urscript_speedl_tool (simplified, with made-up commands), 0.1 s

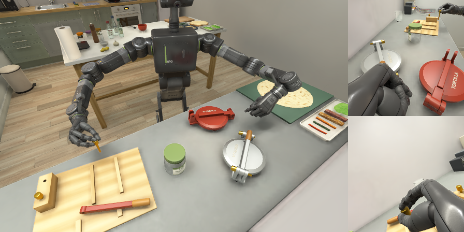R -313 489 395, 88 24 -42, -32 -36 -88, 9, tips 15 33 124, 23 52 125, 6 62 125, -10 43 56, -22 42 51. L 367 542 619, -49 82 30, 52 0 86, 0, tips 21 -44 80, 18 -48 125, 6 -44 74, -10 -40 66, -22 -38 60. Base. Camera 1593, -1 68 73, 100 1 0

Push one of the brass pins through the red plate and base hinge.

right: speedl(in_tool([0.092, -0.133, 0.101, 0.28, -0.08, -0.54]), a=5)
right: rq_move(255)
right: set_thumb([0.000, 0.000, 0.000])
right: set_index([0.000, 0.000, 0.000])
right: set_middle([0.000, 0.000, 0.000])
right: set_ring([0.000, 0.000, 0.000])
right: set_little([0.000, 0.000, 0.000])
left: speedl(in_tool([-0.045, 0.032, 0.052, 0.32, 0.00, -0.49]), a=5)
left: rq_move(255)
left: set_thumb([0.000, 0.000, 0.000])
left: set_index([0.000, 0.000, 0.000])
left: set_middle([0.000, 0.000, 0.000])
left: set_ring([0.000, 0.000, 0.000])
left: set_little([0.000, 0.000, 0.000])
set_base([0.000, 0.000, 0.00])
